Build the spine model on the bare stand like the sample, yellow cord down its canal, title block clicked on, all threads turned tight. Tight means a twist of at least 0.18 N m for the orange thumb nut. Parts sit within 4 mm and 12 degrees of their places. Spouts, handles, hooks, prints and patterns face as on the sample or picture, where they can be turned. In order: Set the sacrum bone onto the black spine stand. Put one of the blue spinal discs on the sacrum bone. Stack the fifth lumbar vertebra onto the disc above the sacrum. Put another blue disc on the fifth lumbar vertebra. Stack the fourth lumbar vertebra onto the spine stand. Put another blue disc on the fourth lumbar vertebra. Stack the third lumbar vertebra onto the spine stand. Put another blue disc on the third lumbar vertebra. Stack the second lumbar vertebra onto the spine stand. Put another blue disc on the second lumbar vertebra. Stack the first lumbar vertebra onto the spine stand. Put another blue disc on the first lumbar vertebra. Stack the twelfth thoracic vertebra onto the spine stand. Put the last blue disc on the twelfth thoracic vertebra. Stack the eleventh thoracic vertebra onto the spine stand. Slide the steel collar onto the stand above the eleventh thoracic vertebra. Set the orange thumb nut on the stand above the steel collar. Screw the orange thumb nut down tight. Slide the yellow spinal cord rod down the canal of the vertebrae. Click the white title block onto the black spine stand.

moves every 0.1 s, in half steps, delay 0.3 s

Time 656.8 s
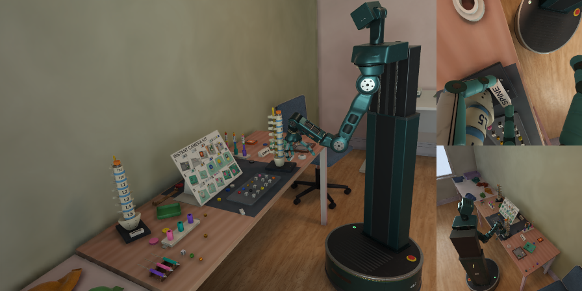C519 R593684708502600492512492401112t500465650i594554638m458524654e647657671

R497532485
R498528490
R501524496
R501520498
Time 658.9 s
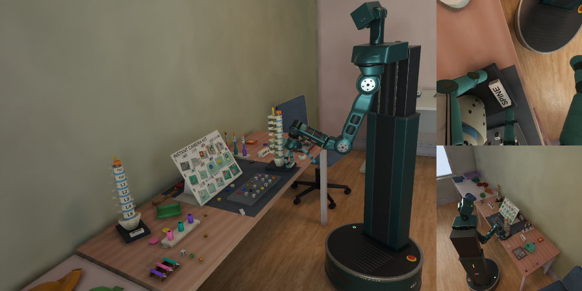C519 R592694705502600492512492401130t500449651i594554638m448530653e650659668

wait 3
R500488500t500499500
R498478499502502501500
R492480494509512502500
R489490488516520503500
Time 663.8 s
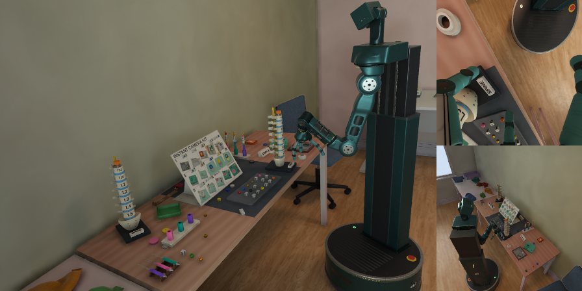C519 R604679697500600500502500400147t500432652i594554638m441534653e654660664

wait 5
Ri498499501
Ri497498502
Ri496498502
Ri496497502
Ri496497502
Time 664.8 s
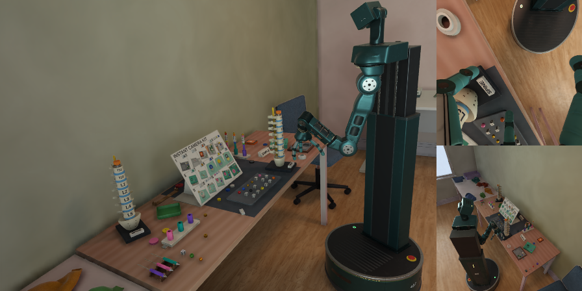C519 R604679697500600500502500400146t500432652i593554638m441534653e654660664

Ri496498503
Ri496498503
Ri496498504
Ri496498503
Ri496497503
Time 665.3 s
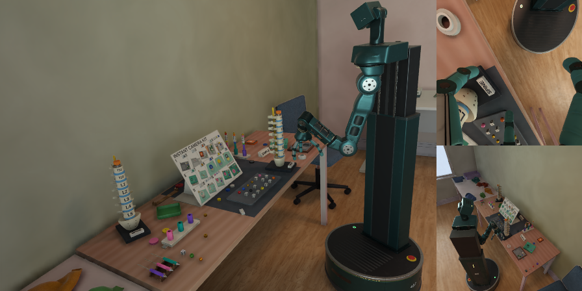C519 R604679697500600500502500400142t500432652i587550641m441534653e654660664

Ri495497503
Ri495497503
Ri496498503
Ri496498503
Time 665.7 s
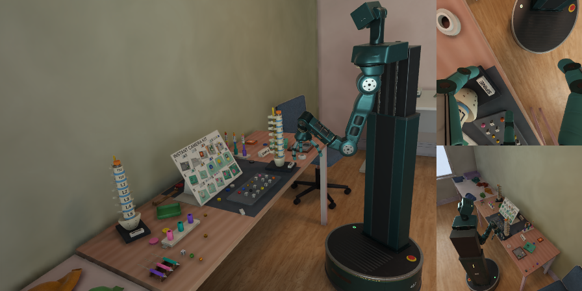C519 R604679697500600500502500400138t500432652i582547646m441534653e654660664

Ri496498503
Ri496497503
Ri496497503
Ri496497502
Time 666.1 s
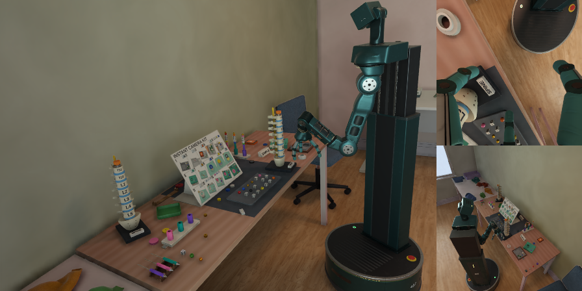C519 R604679697500600500502500400134t500432652i577545649m441534653e654660664

Ri496497501
Ri496498500
Ri496498500
Ri496498500
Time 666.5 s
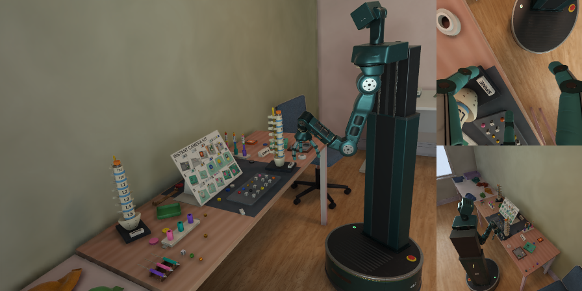C519 R604679697500600500502500400130t500432652i572542652m441534653e654660664

Ri496498500
Ri496498500
Ri497498500
Ri497498500
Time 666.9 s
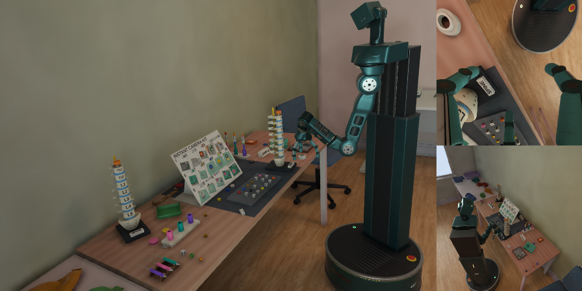C519 R604679697500600500502500400126t500432652i567539653m441534653e654660664

Ri496498500
Ri496498500
hold
hold
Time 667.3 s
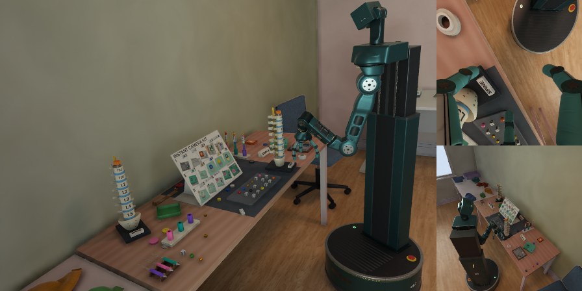C519 R604679697500600500502500400123t500432652i563537653m441534653e654660664

done
